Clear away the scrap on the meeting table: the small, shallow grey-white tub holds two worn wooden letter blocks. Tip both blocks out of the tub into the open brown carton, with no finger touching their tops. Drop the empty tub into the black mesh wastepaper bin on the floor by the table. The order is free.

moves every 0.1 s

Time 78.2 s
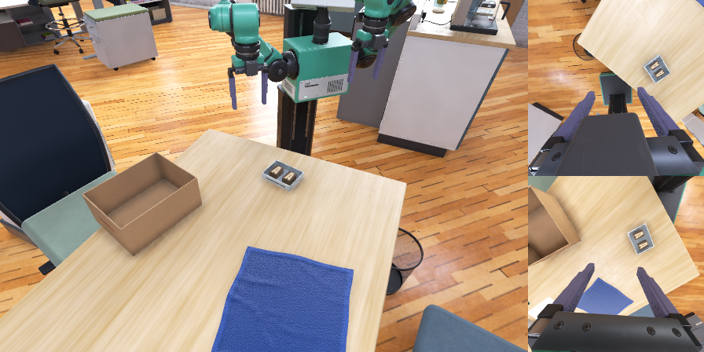C542 R488614457500600500594500533080e473572526 L576606483500600500406500467080e614568543

R501499501 L501499502
R501501502 L501501502
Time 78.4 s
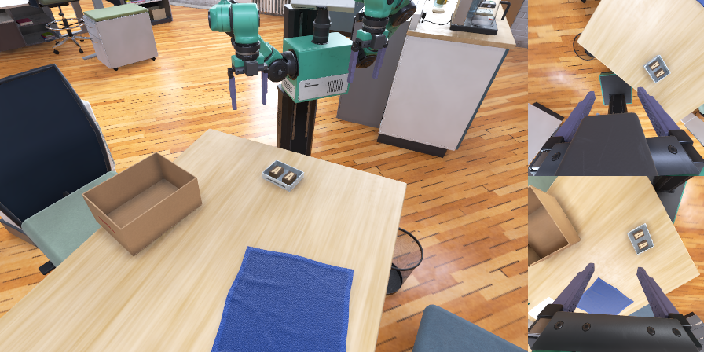C542 R488614457500600500594500533080e473572526 L576606483500600500406500467080e614568543

R501507502e500508499 L501507501e499508499
R500514502e501516499 L501515501e499517499
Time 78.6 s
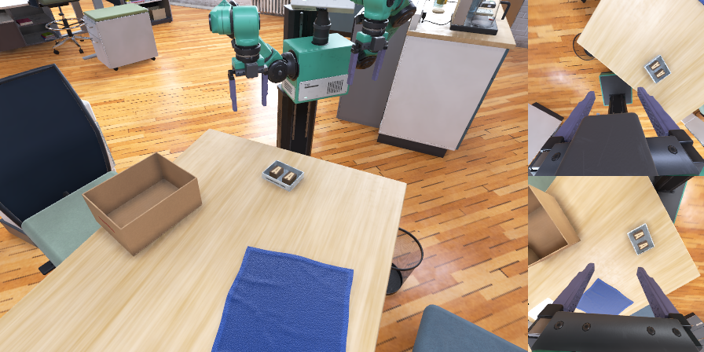C542 R488617457500600500594500533080e473573526 L576609483500600500406500467080e614569543

R500520501e501521499 L500521501e500522499
R501525501e499522500 L500525501e502522499
